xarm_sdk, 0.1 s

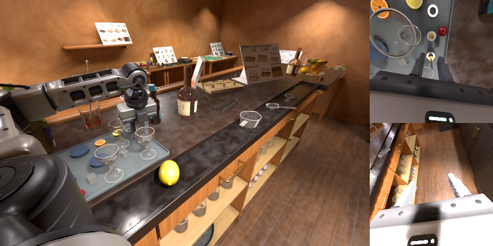R 530 -232 247, 84 12 -53, 14 -99 0, 76. L 308 534 56, 3 17 -99, 99 -16 0, 30. Base. Head 48 30. Camera 101 67 376, 58 64 -50, 74 -67 0
right.set_servo_cartesian([529.9, -232.2, 247.0, -179.9, -58.0, 7.8])
right.set_gripper_position(590)
left.set_servo_cartesian([308.2, 533.9, 56.5, -179.9, -9.9, 80.5])
left.set_gripper_position(232)
base.move(0.0, 0.0, 0.0)
head.move(47.9, 30.0)

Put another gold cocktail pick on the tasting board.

right.set_servo_cartesian([529.9, -232.2, 246.7, -180.0, -58.0, 7.8])
left.set_servo_cartesian([307.5, 533.2, 41.5, -180.0, -10.0, 80.5])
head.move(47.8, 30.0)
